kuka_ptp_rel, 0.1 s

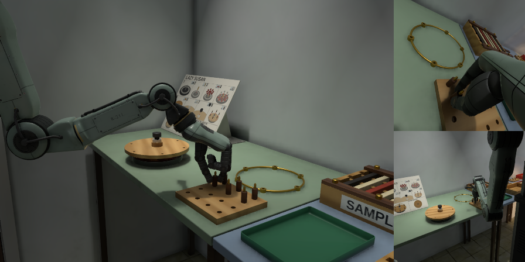R joints 32 8 106 -7 -73 10, 552 -298 44, 4 -4 -100, 74 -67 6, 0, tips 19 42 148, 22 70 150, 8 52 84, -13 49 75. Torso joints 610. Base. Camera -20 -947 380, 60 77 -23, 79 -62 1

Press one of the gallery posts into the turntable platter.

PTP_REL {A1 -0.78, A2 0.31, A3 1.00, A4 -0.48, A5 -1.39, A6 0.54}
GRIP(0.0)
SET_middle({middle_x 0.0, middle_y 0.2, middle_z -1.3})
SET_ring({ring_x 0.0, ring_y 0.5, ring_z -1.8})
